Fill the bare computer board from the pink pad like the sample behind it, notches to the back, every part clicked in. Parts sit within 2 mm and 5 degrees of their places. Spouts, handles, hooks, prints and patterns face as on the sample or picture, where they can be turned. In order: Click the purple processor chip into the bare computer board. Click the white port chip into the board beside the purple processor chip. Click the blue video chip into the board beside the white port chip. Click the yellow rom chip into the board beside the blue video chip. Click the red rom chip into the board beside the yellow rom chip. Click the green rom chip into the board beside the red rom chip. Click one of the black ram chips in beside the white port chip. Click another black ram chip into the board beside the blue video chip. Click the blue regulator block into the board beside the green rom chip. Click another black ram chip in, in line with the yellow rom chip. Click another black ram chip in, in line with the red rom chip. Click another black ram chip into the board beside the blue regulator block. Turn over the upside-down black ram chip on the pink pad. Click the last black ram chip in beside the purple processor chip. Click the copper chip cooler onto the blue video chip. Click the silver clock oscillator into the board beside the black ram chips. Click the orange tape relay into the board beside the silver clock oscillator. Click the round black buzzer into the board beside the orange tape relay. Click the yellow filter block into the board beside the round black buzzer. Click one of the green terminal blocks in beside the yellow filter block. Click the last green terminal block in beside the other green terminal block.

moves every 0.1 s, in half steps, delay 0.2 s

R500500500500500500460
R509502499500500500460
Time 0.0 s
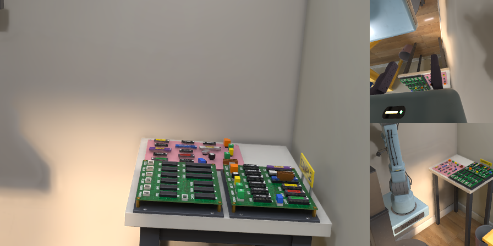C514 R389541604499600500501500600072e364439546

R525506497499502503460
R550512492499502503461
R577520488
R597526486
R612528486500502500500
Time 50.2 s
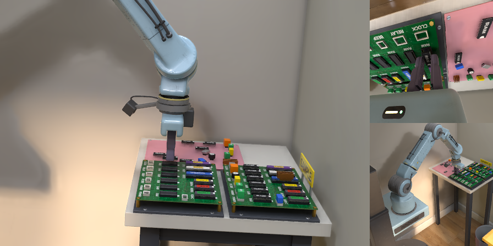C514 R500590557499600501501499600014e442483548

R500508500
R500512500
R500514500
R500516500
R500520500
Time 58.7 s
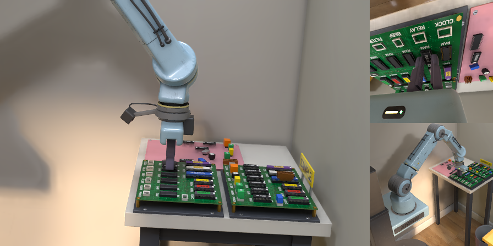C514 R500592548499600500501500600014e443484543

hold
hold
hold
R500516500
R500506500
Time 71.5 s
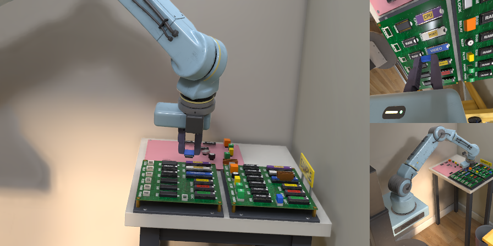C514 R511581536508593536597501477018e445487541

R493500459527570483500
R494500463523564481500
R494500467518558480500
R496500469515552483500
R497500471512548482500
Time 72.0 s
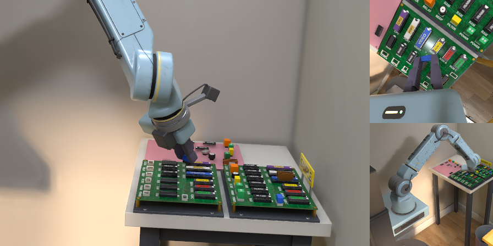C514 R510581526547579540565501424018e440479530

R496502473511546480500e500500522
R495502472509546482500e511510551
R497502468505548479500e514514551
R496502459504548478500e513518540
R495506455502540482500
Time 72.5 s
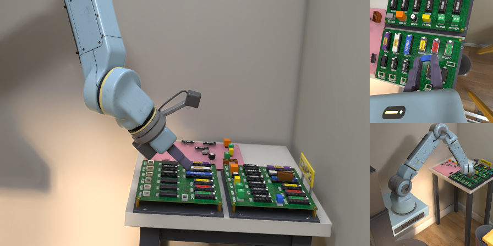C514 R509582517573565520526501403018e440479536

R495508457500530486500
R495514462500520490500
R496520469499512496500
R497526482
R499526496
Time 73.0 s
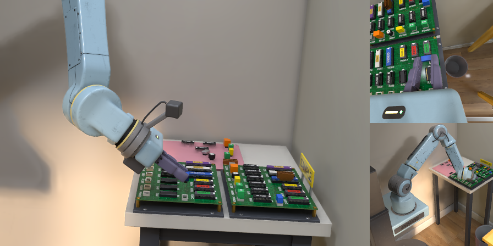C514 R508585506583556501500501400018e444486539

R500518500
hold
hold
R501504502502500499500
R502510503
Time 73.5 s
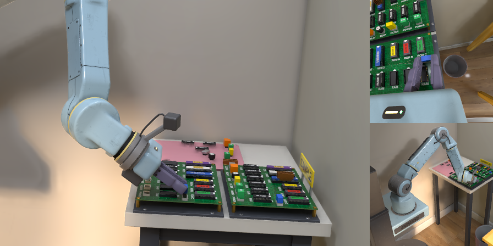C514 R508588506583556500500501400018e446489539

R502514503
R502514503
R503510501
R504512499
R506516501
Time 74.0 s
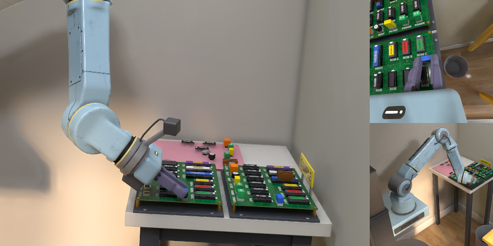C514 R508591506584555501500501400018e448491539

R507520500
hold
hold
R508522502
R510526500
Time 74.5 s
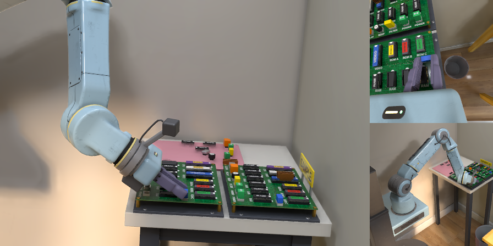C514 R508591506584554501500501400018e448492539

hold
hold
R506514501
R501504502
R500502500
R500500500498500501510
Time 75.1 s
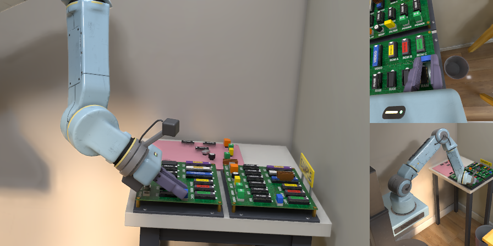C514 R508591506584555501500501400018e448491539

R500500500500500500504
hold
hold
hold
hold
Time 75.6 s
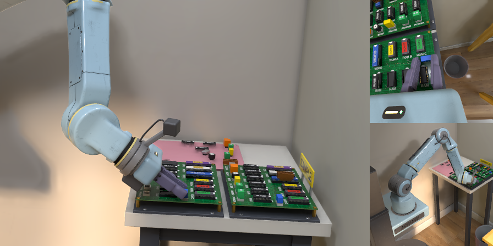C514 R508591506583555500500501400022e448491539

R500490500
R500480500500498500500
R500476500498496501500
R500480500499490503500
R500486500500474507500
R500490500499458513500
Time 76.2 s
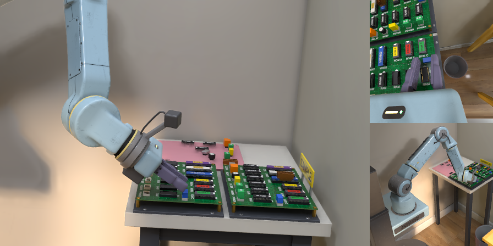C514 R508586506583556503504501400022e445487538

R501494502497450517500e485482425
R501496502494446516500
R502498499494446516477
R501500502491444516500e505516472
R500500500490442514500e519530504
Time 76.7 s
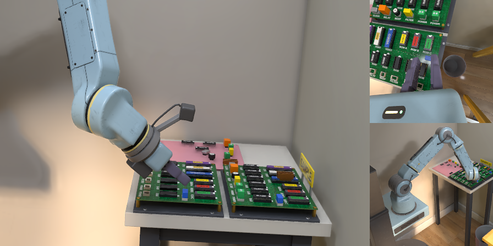C514 R508585507565567535547500412019e442484521

R499502503489438515500e529542521
R499502503484430516500
R498502504480422514500e521540495
R498504501476418512500
R501506504472412509500
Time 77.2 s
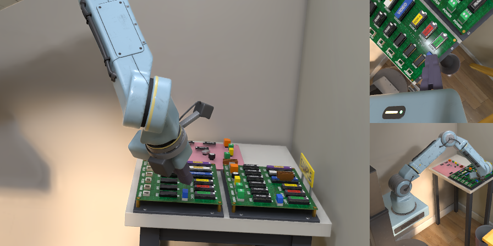C514 R508585507526580554590500457000e448493522

R499504503472410502500
R499502503472408498500
R499502503471408493500
R499504503473408489500
R498504504477410484500
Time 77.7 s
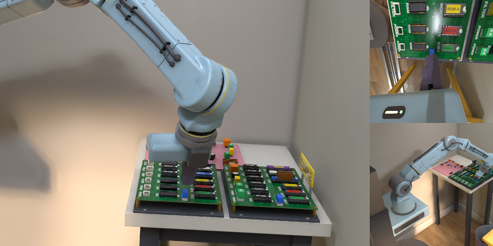C514 R508586508485594530588499547000e452500525

R499504503479410480500
R499502503482414478500
R499504503487418478500
R499504503492428479500e482466510
R499506503495444482500
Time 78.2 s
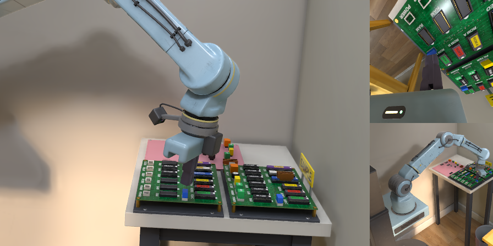C514 R508587509492600503525499597000e449493531

R499508503496462488500
R499506498500480493500
hold
R500500500500500500500
hold
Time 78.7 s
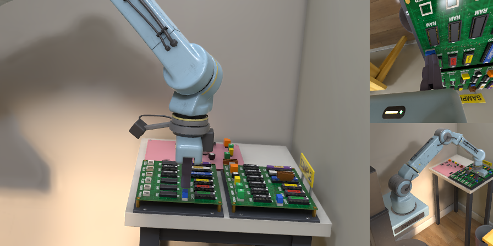C514 R507588509499600501500499600000e446489530

hold
R499508498
R499516498
R500524500
R500526500
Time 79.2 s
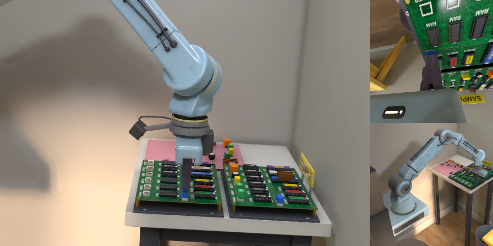C514 R507590509499600501500499600000e447490530

R500536500
R500546500
R500548500
hold
hold
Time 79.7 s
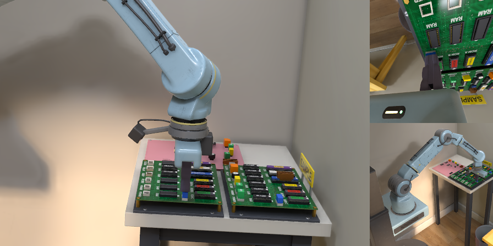C514 R507590509500600501500499600000e447490530

R500550500
R500552500
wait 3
R501548502502500503510
R501534502
R501516509501498502512
R501504540500490500500
R501492572500480500518
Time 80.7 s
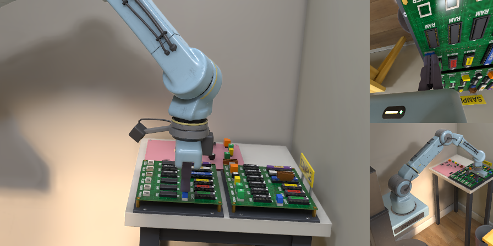C514 R507590512499600502499498600017e447490531

R500482609500464500500
R501474621499452498511
R500476626500442500500
R502480625500438500500
R501488624502436499500
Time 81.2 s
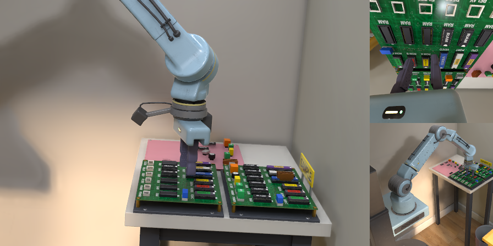C514 R507585538499600502464498593036e443485543

R499494625502436499500
R500498626500436500500
R501500624500438500500e498516557
R500504622502438499500
R500508626502438499500
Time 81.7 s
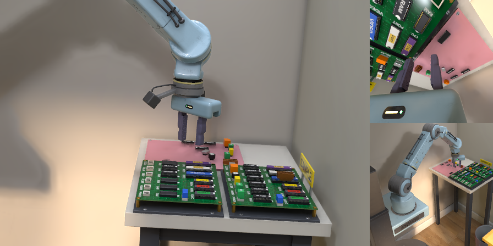C514 R506583576498600501414498550036e442486557

R501512621500442500500
R500514612499446498500
R500520595502460499500
R501524575502474499500
R502528538500488500500
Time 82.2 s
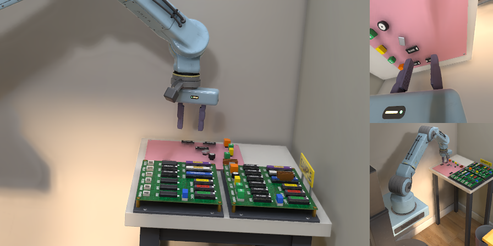C514 R505586604499600501400498507036e443496571

R500526517
R501518502
hold
hold
hold
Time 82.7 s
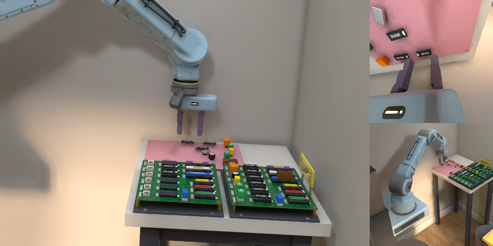C514 R506592609498600501400498501036e444501574

R499514498
R497528499500498500500
R497528499
R500518500
hold
R500502500500500500464
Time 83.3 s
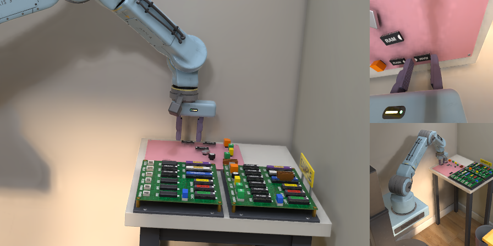C514 R505596609498600501400498500036e445503574

hold
hold
hold
hold
hold
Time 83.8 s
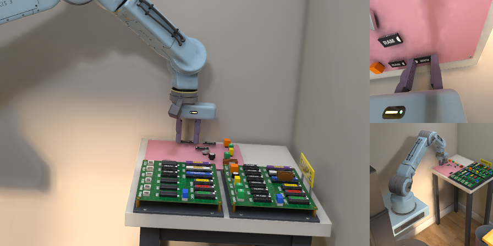C514 R505597609498600501400498500030e445503574

R500484500
R499468496
R496456466
R492454432
R488462406
